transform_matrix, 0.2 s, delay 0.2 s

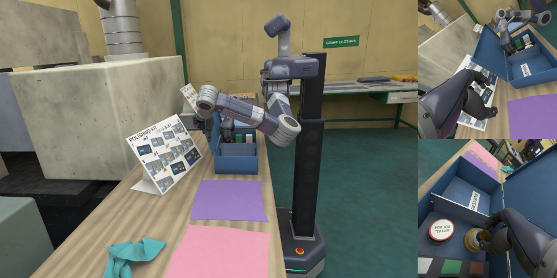R 327 13 91, 0 0 -100, 26 97 0, 27, tips 15 25 124, 24 67 125, 6 67 125, -10 40 66, -21 40 59. L 381 412 267, 6 -17 -98, -34 92 -18, 55, tips 15 -12 124, 24 -82 125, 6 -82 125, -10 -40 66, -21 -40 60. Base. Camera 193 1343 603, 18 -92 -35, -98 -17 -8
right matrix: -0.965 0.261 -0.002 0.327 0.261 0.965 0.003 0.013 0.003 0.002 -1.000 0.091; gripper: 0.027; thumb: 0.015 0.025 0.124; index: 0.024 0.067 0.125; middle: 0.006 0.067 0.125; ring: -0.010 0.040 0.066; little: -0.021 0.040 0.059
left matrix: -0.937 -0.344 0.063 0.381 -0.350 0.922 -0.165 0.412 -0.001 -0.177 -0.984 0.267; gripper: 0.055; thumb: 0.015 -0.012 0.124; index: 0.024 -0.082 0.125; middle: 0.006 -0.082 0.125; ring: -0.010 -0.040 0.066; little: -0.021 -0.040 0.060
base: 0.000 0.000 0.000

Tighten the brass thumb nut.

right gripper: 0.022; thumb: 0.015 0.027 0.123; index: 0.024 0.063 0.125; middle: 0.006 0.063 0.125
left matrix: -0.937 -0.344 0.062 0.381 -0.350 0.922 -0.165 0.412 0.000 -0.176 -0.984 0.267; thumb: 0.015 -0.011 0.125; middle: 0.006 -0.081 0.125; little: -0.021 -0.039 0.060
